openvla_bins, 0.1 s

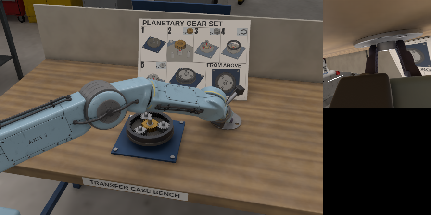R 230 39 1060, 46 26 85, -77 -35 53, 33. Base. Camera 644, 0 -83 -56

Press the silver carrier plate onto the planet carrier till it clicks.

126 123 124 128 126 127 82 128 128 128
